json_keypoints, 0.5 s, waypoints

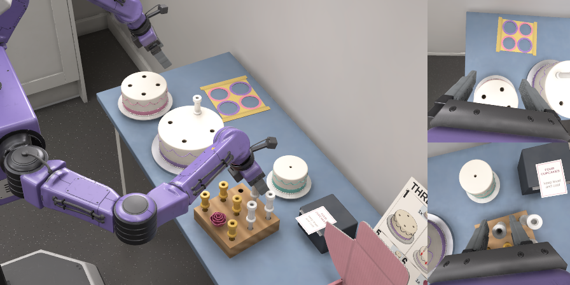R 637 -342 126, 42 2 -91, 4 -100 0, 46. L 609 238 183, 46 -7 -88, -15 -99 0, 94. Base. Camera -41 -1410 1474, 33 65 -69, 89 -45 1
{"right": {"points": [585.9, -344.8, 234.9, 635.5, -309.7, 126.4, 638.1, -375.2, 126.2]}, "left": {"points": [553.7, 246.3, 289.6, 600.4, 181.5, 183.4, 617.7, 294.2, 183.5]}, "base": [0.0, 0.0, 0.000]}

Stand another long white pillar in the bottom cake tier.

{"right": {"points": [585.5, -345.2, 233.6, 636.2, -332.6, 125.1, 637.0, -352.9, 125.0]}, "left": {"points": [553.5, 246.3, 289.6, 600.3, 181.5, 183.5, 617.5, 294.2, 183.5]}}
